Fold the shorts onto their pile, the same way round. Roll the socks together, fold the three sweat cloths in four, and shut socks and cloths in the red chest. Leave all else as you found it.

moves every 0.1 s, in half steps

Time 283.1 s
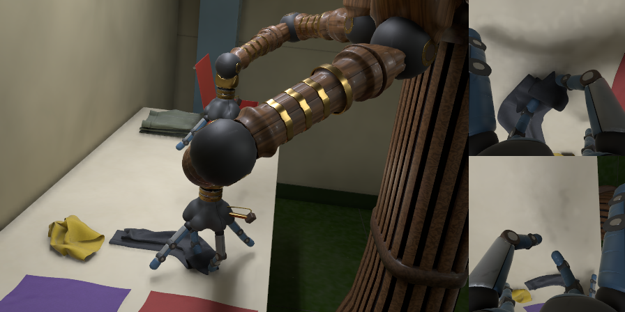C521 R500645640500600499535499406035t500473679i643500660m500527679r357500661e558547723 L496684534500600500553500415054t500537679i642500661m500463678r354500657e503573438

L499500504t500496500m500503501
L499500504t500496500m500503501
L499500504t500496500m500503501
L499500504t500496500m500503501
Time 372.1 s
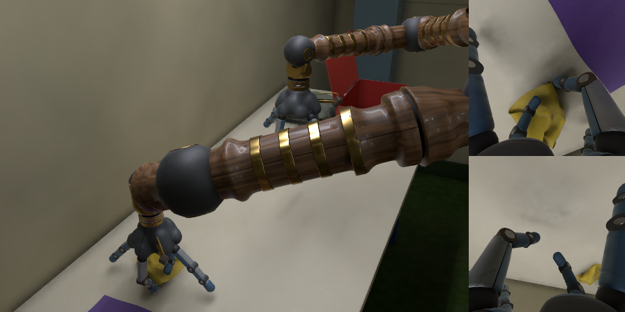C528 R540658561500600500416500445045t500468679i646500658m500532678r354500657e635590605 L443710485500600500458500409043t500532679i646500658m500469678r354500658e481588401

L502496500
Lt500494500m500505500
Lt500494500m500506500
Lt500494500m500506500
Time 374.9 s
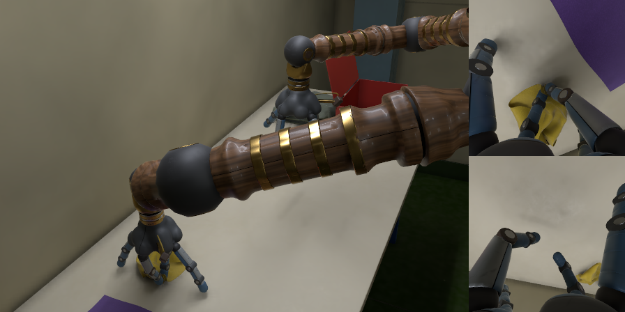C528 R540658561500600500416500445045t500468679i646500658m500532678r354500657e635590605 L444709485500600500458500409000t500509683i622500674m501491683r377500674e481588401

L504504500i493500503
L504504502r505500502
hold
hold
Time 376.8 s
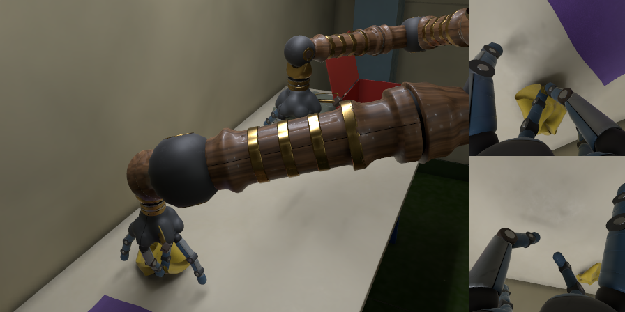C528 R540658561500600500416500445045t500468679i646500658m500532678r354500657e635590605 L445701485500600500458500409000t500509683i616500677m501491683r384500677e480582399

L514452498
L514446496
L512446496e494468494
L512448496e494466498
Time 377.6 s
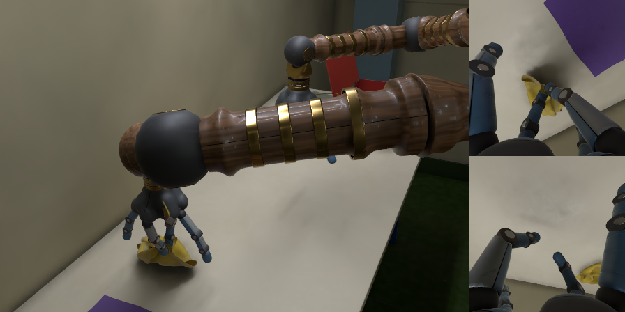C528 R540658561500600500416500445045t500468679i646500658m500532678r354500657e635591605 L449685485500600500458500409000t500509683i616500677m501491683r384500677e477570393

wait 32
Lm499540473
hold
hold
hold
hold
hold
hold
hold
hold
hold
hold
hold
Lt500471482
hold
hold
hold
R498500488490508504500 L508470498
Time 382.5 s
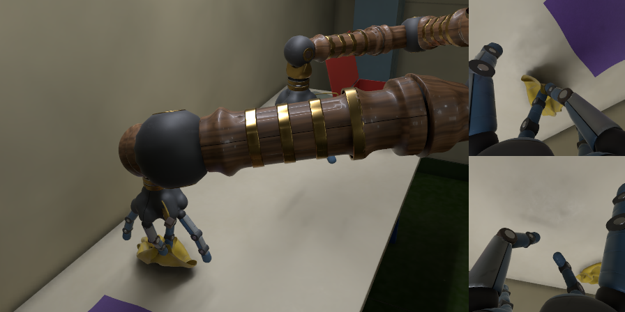C528 R540658561500600499416499446045t500468679i646500658m500532678r354500657e635590605 L449684485500600500458500409000t500509682i616500677m501491683r385500677e477570393

R495502478482518506500 L514444500
R495502474478522509500 L516434500e498462492
R495504472478522509500 L518436500e498460496
R495504474478522509500 L516434500e498464498
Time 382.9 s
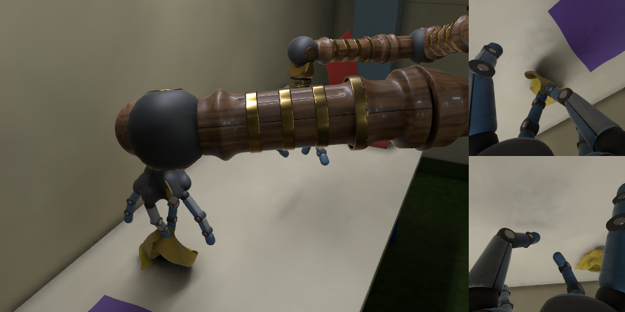C528 R538659555492598484409487462045t500468679i646500658m500532678r354500657e640599602 L453670485499600500458500409000t500509682i616500677m501491683r385500677e477562390

R493504474478522509500 L516438500e498466498
R493504476478522507500e526540483 L516438500
R495504474478522507500e525540479 L514436500
R495504474478522509500e529544475 L516436498
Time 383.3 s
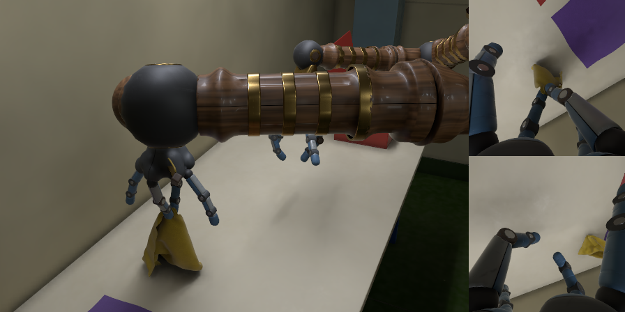C528 R536660549483594470405477481045t500468679i646500658m500532678r354500657e647608598 L456656485499600500458500409000t500509682i616500677m501491683r385500677e477553388

R495504472478522509500 L518436498
R493504472478520505500 L526436493
R491504470478518501500 L536442487
R489502470476518497500 L536442487
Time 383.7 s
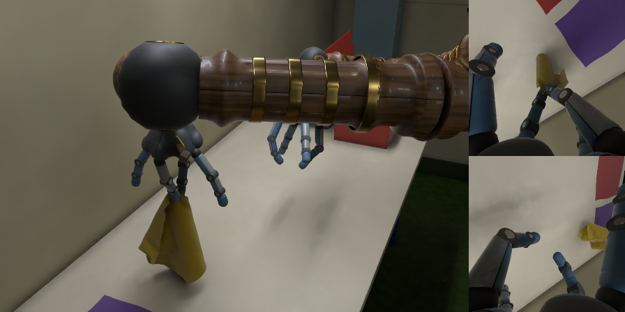C528 R534661543476587457404473500045t500468679i646500658m500532678r354500657e652618593 L462643484499600500458500409000t500509682i616500677m501491683r385500677e478545384

R491502468476518497500 L538442487e506464488
R491504470478516499500 L538442487e508458488
R491504470476516499500 L540442487
R491502470476518499500 L540440487
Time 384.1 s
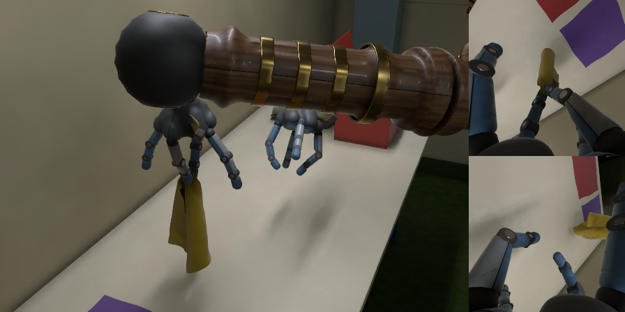C528 R531661536471579445404477518045t500468679i646500658m500532678r354500657e653626587 L470630482499600500458500409000t500509682i616500677m501491683r385500677e479535380

R491502470476518499500 L538440485
R491504470476518499500 L538442485e510464488
R491504468478518497500 L538442487
R491504468478516497500 L538442487
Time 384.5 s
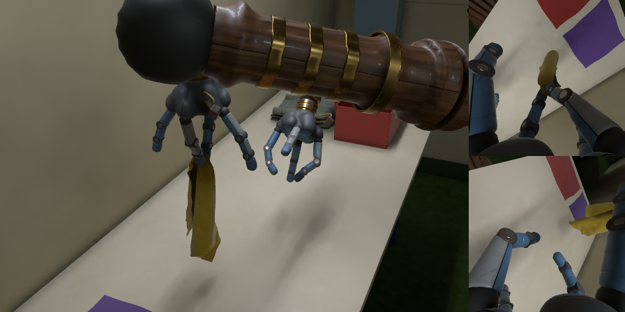C528 R529662529465569437407484535045t500468679i646500658m500532678r354500657e656635579 L478617479499600500458500409000t500509682i616500677m501491683r385500677e482527376

R491504470476516499500 L538442487
R491504470476518499500e511534462 L540442487
R491502470478516499500 L538446487e500506488
R495500480488510500500 L522466491e494522494
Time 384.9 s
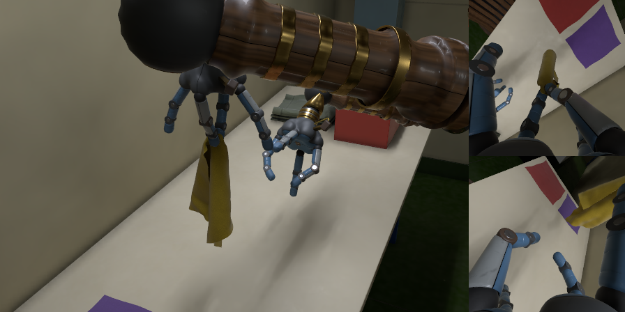C528 R526662523457558430412493548045t500468679i646500658m500532678r354500657e658642571 L486605477499600501458500409000t500509682i616500677m501491683r385500677e484523373

R498500494496504500500 L506490496
hold
hold
hold
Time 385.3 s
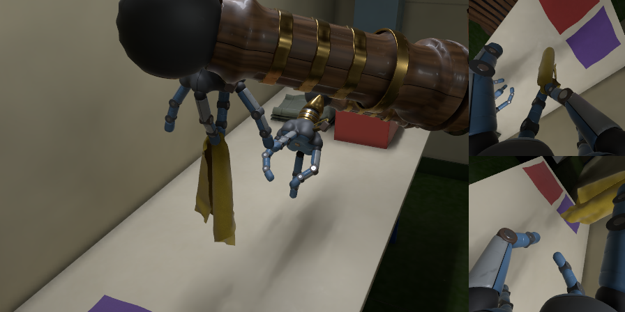C528 R526663523457557430413493548045t500468679i646500658m500532678r354500657e659643569 L486605477500600500458500409000t500509682i616500677m501491683r385500677e484524372

hold
R506498496
L504498498
R504500498
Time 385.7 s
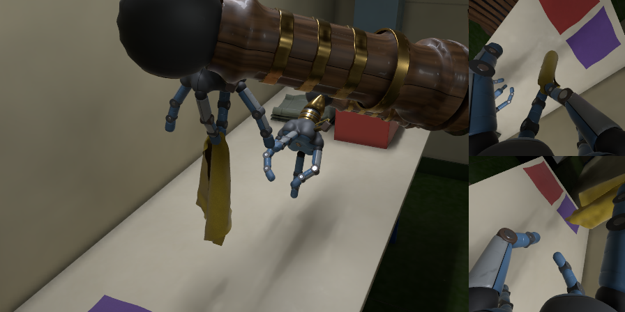C528 R526662523457557430413493548045t500468679i646500658m500532678r354500657e659643569 L487605476500600500458500409000t500509682i616500677m501491683r385500677e483524372

hold
hold
hold
hold
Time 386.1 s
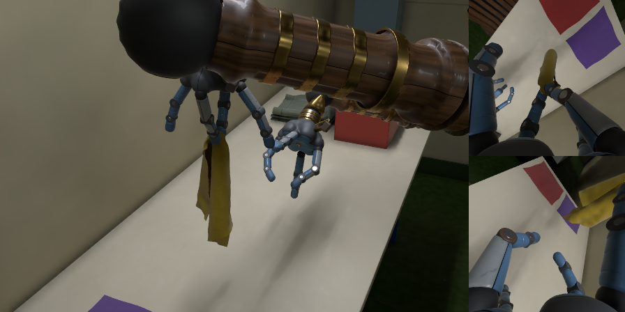C528 R527663523457557430413493548045t500468679i646500658m500532678r354500657e659643569 L487605477500600500458500409000t500509682i616500677m501491683r385500677e483524372

hold
hold
hold
hold
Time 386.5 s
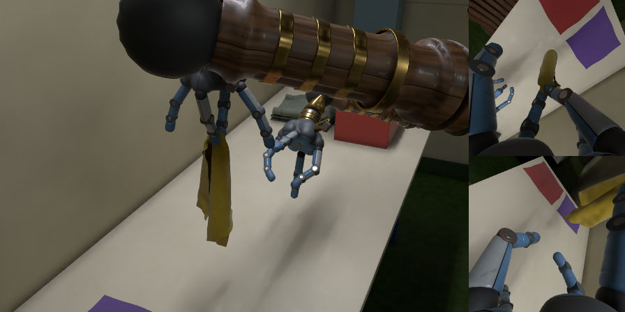C528 R527663523457557430413493548045t500468679i646500658m500532678r354500657e659643569 L487605477500600500458500409000t500509682i616500677m501491683r385500677e483524372

hold
hold
hold
hold
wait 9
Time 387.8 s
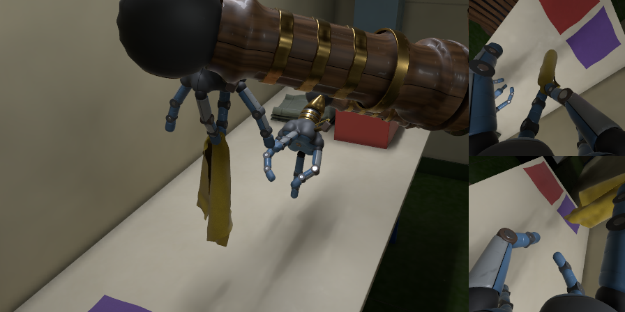C528 R527663523457557430413493548045t500468679i646500658m500532678r354500657e659643569 L487605477500600500458500409000t500509682i616500677m501490683r385500677e483524372

R485494478490504506500t500504500m500498501
R469492457480508511500t500506500m500496501
R463492449476510513500
R463492451476512513500t500505500m500494500
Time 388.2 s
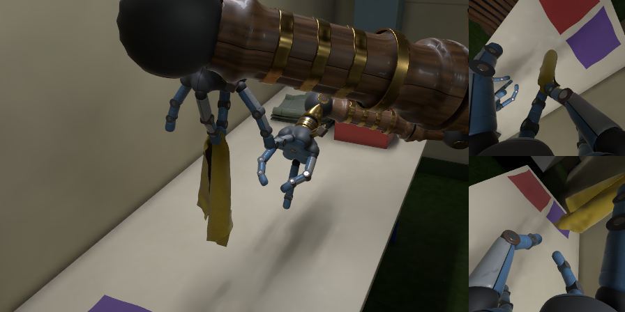C528 R519661514449543426416494554036t500473679i646500658m500529680r354500657e658650560 L487605476500600500458500409000t500509682i616500677m501490683r385500677e484524372

R463492451476512513500t500503499m500496498
R463492451476512513500t500509496i498500502m500487494r504500503
R463490453476512513500t500502499i500499500m500496498r501500500
R465490451478510513500t500507497i498500502m500490496r504500503
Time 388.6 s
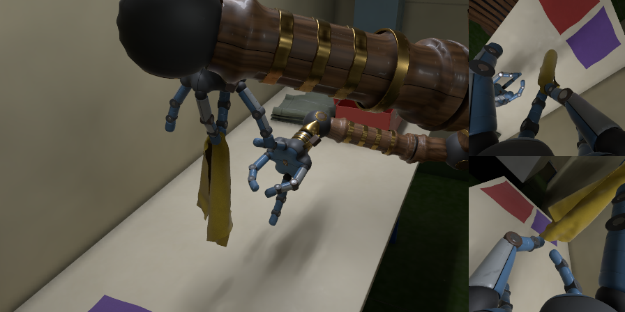C528 R510658504440525424421497562021t500479677i645500658m500520676r357500659e655659545 L487605476500600500458500409000t500509682i616500677m501490683r385500677e483524372

R465492451478510513500t500509495i494500505m500486493r507500505
R465494455478510513500t500497502i501500499m500504503r497500498
R479496473486508508500m500508505r496500497
hold
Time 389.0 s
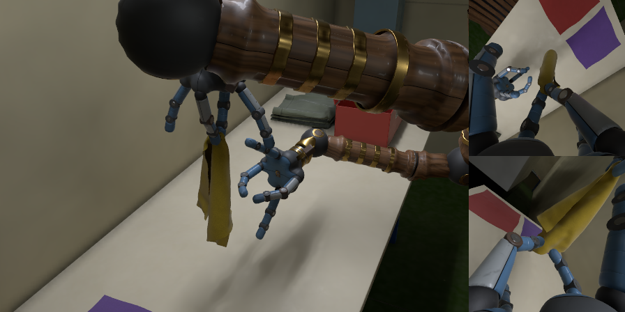C528 R504657496434511426425500567023t500478678i645500659m500521678r355500658e653664533 L486605476500600500458500409000t500509682i616500677m501490683r385500677e483524373

R504498500
hold
L502498500
hold
hold
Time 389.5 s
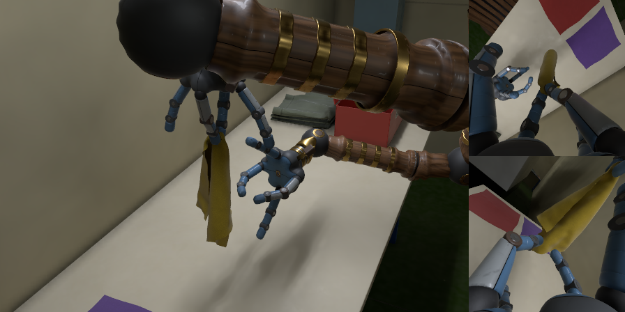C528 R504657496434511426425500567027t500477679i646500658m500523679r354500658e653664533 L486605476500600500458500409000t500509682i616500677m501490683r385500677e483524372

hold
hold
hold
hold
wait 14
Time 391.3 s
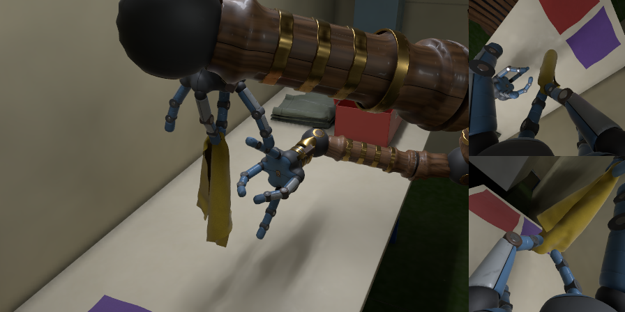C528 R504657496434511426425500567027t500477679i646500658m500523679r354500658e653664533 L486605476500600500458500409000t500509682i616500677m501490683r385500677e483524372

hold
hold
hold
hold
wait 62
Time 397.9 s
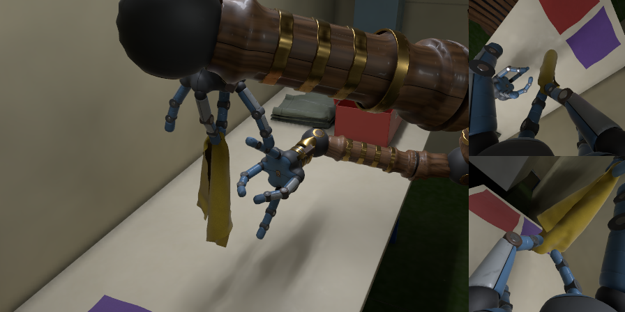C528 R504657496434511426425500567027t500477679i646500658m500523679r354500658e653664533 L486605476500600500458500409000t500509682i616500677m501490683r385500677e483524372

hold
hold
R502500498498498500500
R500508492496490502500t500498500m500502500
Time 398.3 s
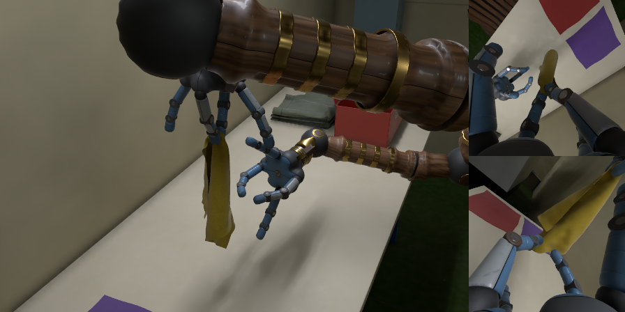C528 R504657496435510425424500566027t500477679i646500658m500523679r354500658e653664533 L486605476500600500458500409000t500509682i616500677m501490683r385500677e483524372

R496518484492482506500
R493522480490478506500m500502500
R495522478488478506500e450498507
R497520480490478506500e455488533
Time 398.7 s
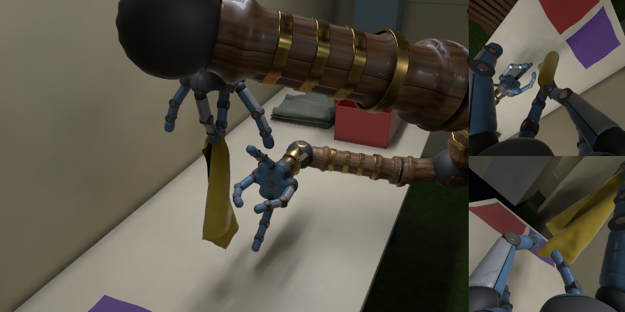C528 R503662491448501415415501552031t500475679i646500658m500525679r354500658e643664531 L486605476500600500458500409000t500509682i616500677m501490683r385500677e483524373

R496520482490480506500e453484543
R496520482490480506500
R495520480490478506500
R493510480492486504500
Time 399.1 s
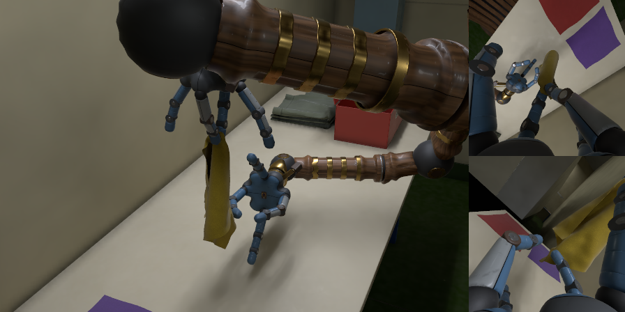C528 R502666487463492408407500537031t500475679i646500658m500526679r354500658e633661539 L486605476500600500458500409000t500509682i616500677m501490683r385500677e484524372

R493502480
R495498480
R495496480
R494496482
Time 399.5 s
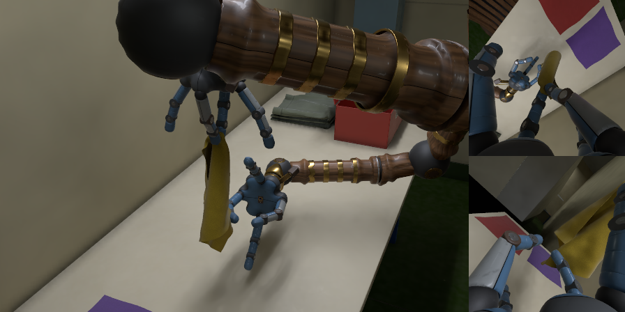C528 R500666483463491407407500537031t500475679i646500658m500526679r354500658e630661539 L486605476500600500458500409000t500509682i616500677m501490683r385500677e484524372

R494496482
R494498482
R494498482
R492498488
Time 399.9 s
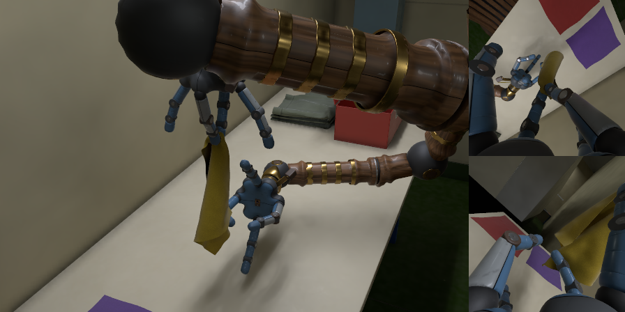C528 R498665479463491407407501537031t500475679i646500658m500526679r354500658e628661538 L486605476500600500458500409000t500509682i616500677m501490683r385500677e484524372

R492498494
R490498498
R490496498
R488496500
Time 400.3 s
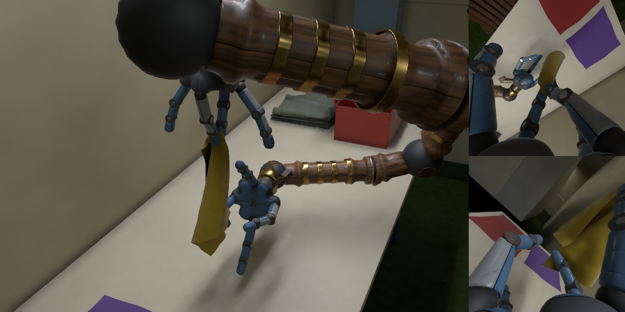C528 R495665478463491407407501537031t500475679i646500658m500526679r354500658e625660539 L486605476500600500458500409000t500509682i616500677m501490683r385500677e484524372

R488498500
R490498498
R490498498
hold
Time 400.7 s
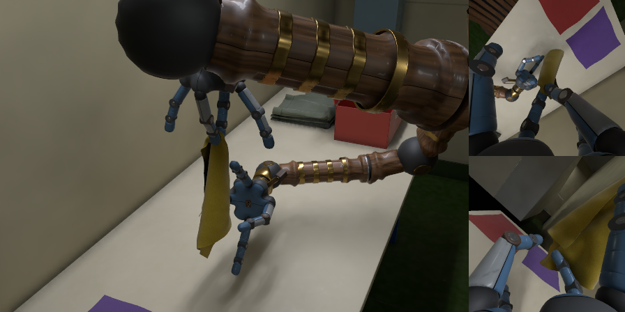C528 R492665478463491407407500537031t500475679i646500658m500526679r354500658e622659540 L486605476500600500458500409000t500509682i616500677m501490683r385500677e484524372

hold
hold
hold
R502498500
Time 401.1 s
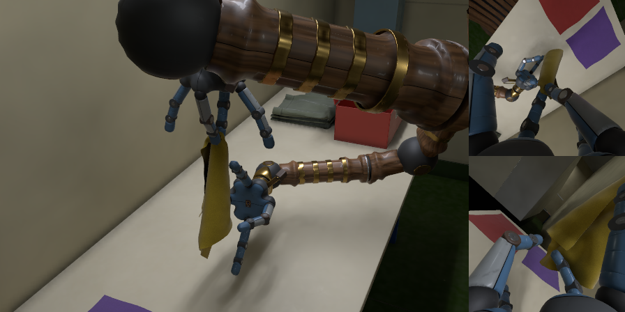C528 R492665478463491408407500537031t500475679i646500658m500526679r354500658e622659540 L486605476500600500458500409000t500509682i616500677m501490683r385500677e484524372

hold
hold
hold
hold
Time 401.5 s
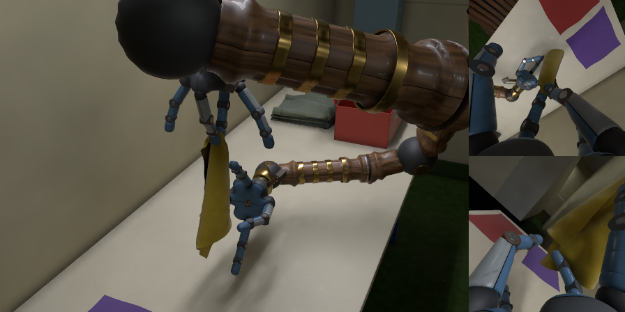C528 R492665478463491408407501537031t500475679i646500658m500526679r354500658e622659540 L486605476500600500458500409000t500509682i616500677m501490683r385500677e484524372

hold
hold
R500492502e490492514
R498484502
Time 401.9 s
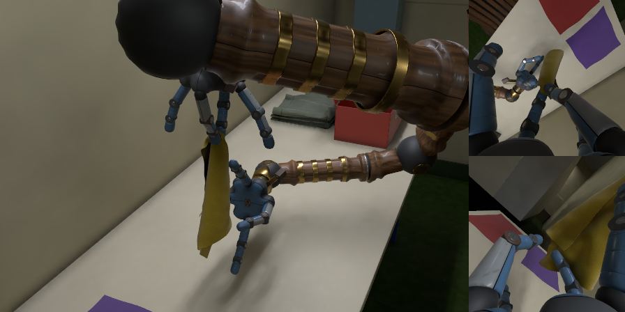C528 R491664478463491408407501537031t500475679i646500658m500526679r354500658e621658541 L486605476500600500458500409000t500509682i616500677m501490683r385500677e484524372

R496480502
R496480502
R500480502
R502482500
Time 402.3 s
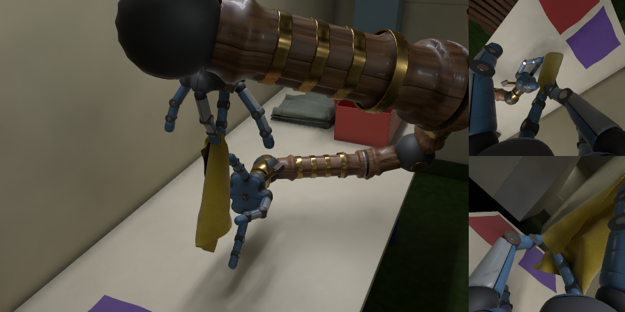C528 R490660479463491408407501537031t500475679i646500658m500526679r354500658e621657543 L486605476500600500458500409000t500509682i616500677m501490683r385500677e484524372

R504484500
R504482500
R502482500
R502482500
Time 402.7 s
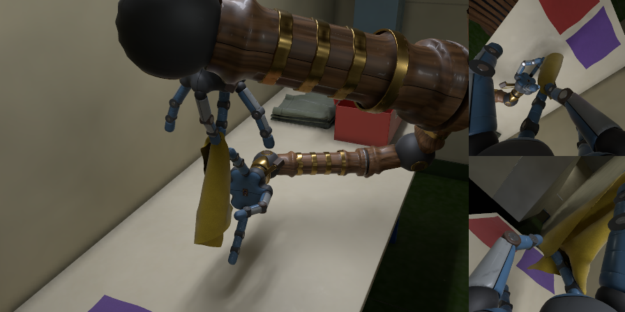C528 R490657479463491408407501537031t500475679i646500658m500526679r354500658e621657544 L486605476500600500458500409000t500509682i616500677m501490683r385500677e484524372

R504484500
R504484500
hold
R502494500
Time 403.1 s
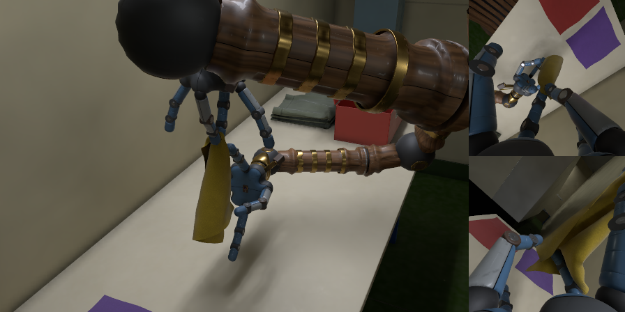C528 R490654479463491408407501537031t500475679i646500658m500526679r354500658e621657544 L486605476500600500458500409000t500509682i616500677m501490683r385500677e484524372

hold
hold
hold
hold
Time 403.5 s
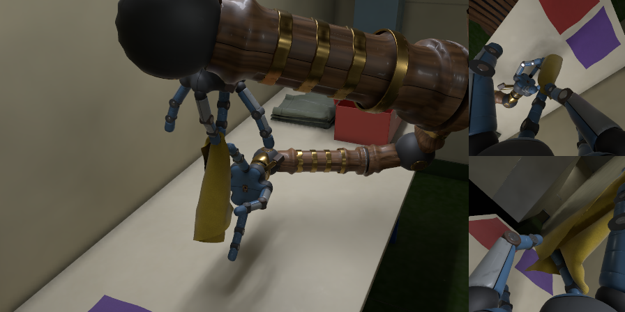C528 R490654479463491408407501537031t500475679i646500658m500526679r354500658e621657544 L486605476500600500458500409000t500509682i616500677m501490683r385500677e484524372

hold
hold
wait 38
Rt500502500m500498500
Rt500505500m500495500
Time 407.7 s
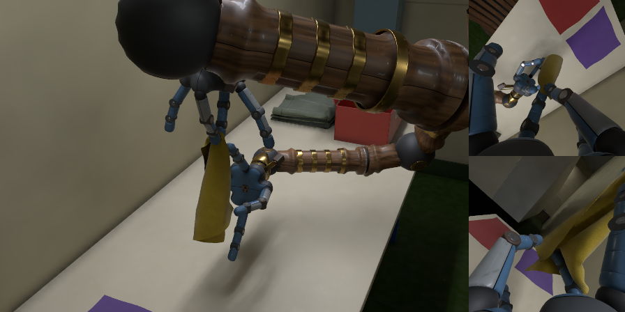C528 R490654479463491408407501537031t500475679i646500658m500525679r354500658e621657544 L486605476500600500458500409000t500509682i616500677m501490684r385500677e484524372

Rt500505500m500495500
Rt500505500m500494500
Rt500505500m500494500
Rt500505500m500494500
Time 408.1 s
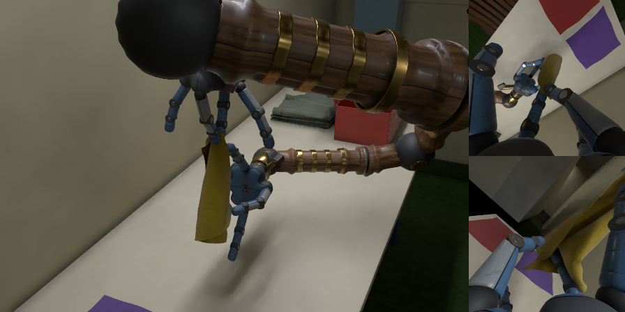C528 R490654479463491408407501537018t500481679i646500658m500519679r354500658e621657544 L486605476500600500458500409000t500509682i616500677m501490684r385500677e484524372

Rt500505500m500494500
Rt500505500m500494500
Rt500505500m500494500
Rt500506499m500493499
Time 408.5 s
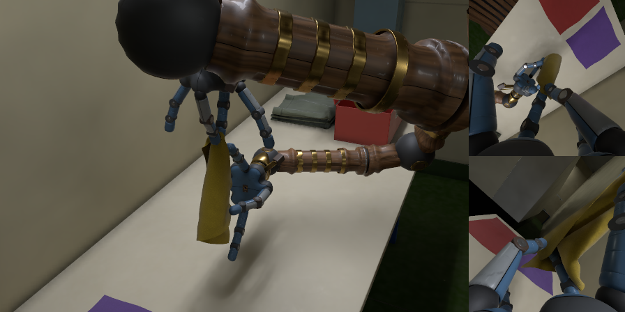C528 R490654479463491408407501537006t500487679i646500658m500513680r354500658e621657544 L486605476500600500458500409000t500509682i616500677m501490684r385500677e484524372

Rt500506500m500493499
Rt500505500m500492501
Rt500506500
Rt500508500m500492499
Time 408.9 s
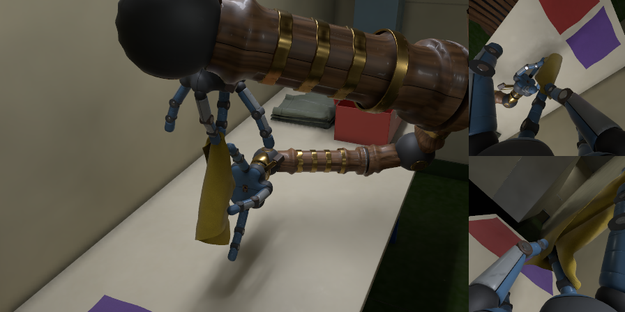C528 R490654479463491408407501537000t500491681i646500658m500510683r354500658e621657544 L486605476500600500458500409000t500508682i616500677m501490684r385500677e484524372

Rt500511495i498500501m500484492r502500501
Rt500518488i495500504m500469483r507500506
Rt500526481i492500506m500457472r508500506
Ri492500506r508500506
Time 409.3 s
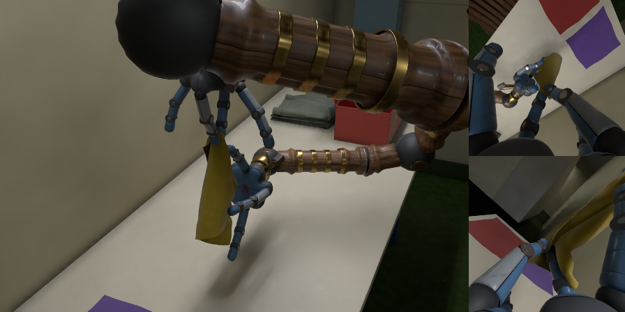C528 R490654478463491408407501537000t500489682i642500661m500506682r359500662e621657544 L486605476500600500458500409000t500508682i616500677m501490684r385500677e484524372

Ri492500506r508500506
Ri492500506r508500505
Ri492500505r508500505
Ri492500505r508500505
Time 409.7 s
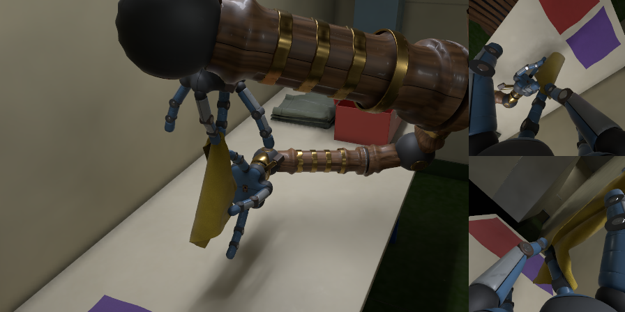C528 R490654479463491408407501537000t500488683i632500668m500505681r369500668e621657544 L486605476500600500458500409000t500508682i616500677m501490684r385500677e484524372

Ri492500505r508500505
Ri492500505r508500504
Ri491500505r508500504
Ri491500504r507500504
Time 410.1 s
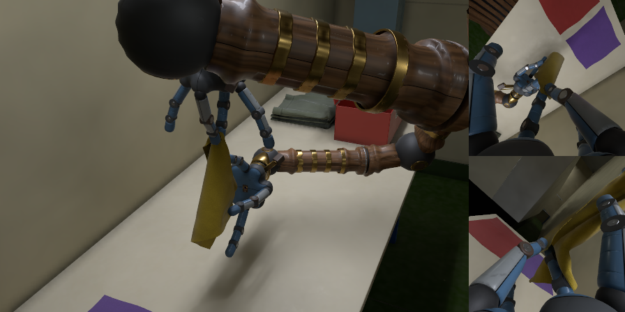C528 R490654479463491408407501537000t500488683i622500674m500505681r378500674e621657544 L486605476500600500458500409000t500508682i616500677m501490684r385500677e484524372

Ri493500503
Rr504500502
hold
Rr502500501
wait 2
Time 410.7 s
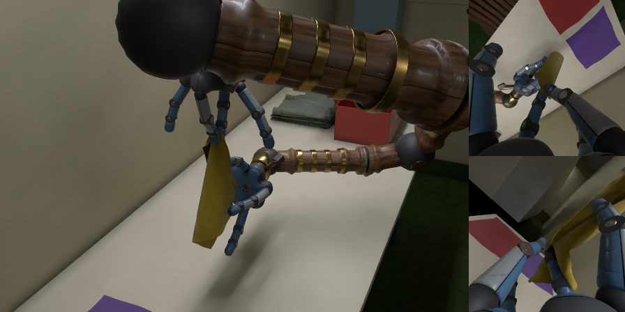C528 R490654479463491408407501537000t500488683i616500677m500505681r384500677e621657544 L486605476500600500458500409000t500508682i616500677m501490684r385500677e484524372

hold
R511502526510502498500e507490524 L506508510
R519506550520504497500e519484542 L509516520
R524506563524504495500 L509518526
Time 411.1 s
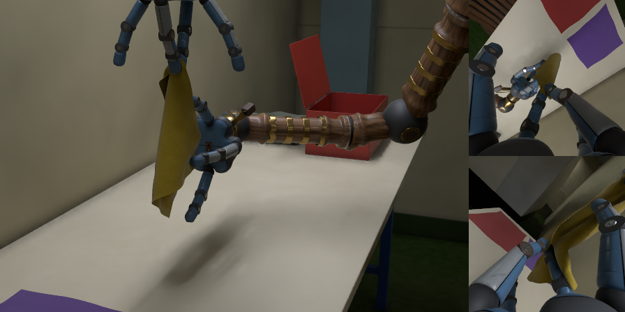C517 R478587542471501404404498529000t500488683i616500677m500505681r385500677e602587618 L473539535500600500468500405000t500508682i616500677m501490684r385500677e480456431

R517506564524502498500 L506518527
R515504561524504498500 L506518525
R515504559522504498500m500463475 L506518521
R516500555524500498500e506468555 L506518521
